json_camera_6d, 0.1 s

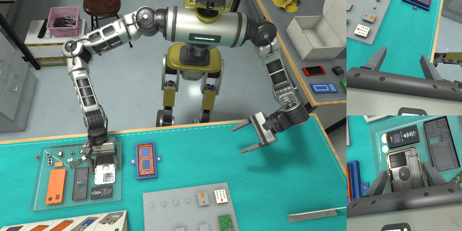R -273 207 805, 4 92 40, -99 9 -11, 84. L 251 92 771, -72 46 51, -23 -86 45, 80. Base. Camera 840, 6 -48 -88
{"right": {"position": [-0.273, 0.207, 0.805], "rotation": [0.136, 0.392, -0.910, -0.990, 0.087, -0.111], "gripper": 0.084}, "left": {"position": [0.251, 0.092, 0.771], "rotation": [-0.652, -0.211, -0.728, -0.228, -0.862, 0.453], "gripper": 0.080}, "base": [0.000, 0.000, 0.000]}

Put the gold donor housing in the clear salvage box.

{"right": {"position": [-0.273, 0.203, 0.800], "rotation": [0.136, 0.393, -0.910, -0.990, 0.086, -0.110], "gripper": 0.092}, "left": {"position": [0.251, 0.092, 0.771], "rotation": [-0.652, -0.211, -0.729, -0.228, -0.862, 0.453], "gripper": 0.080}, "base": [0.000, 0.000, 0.000]}
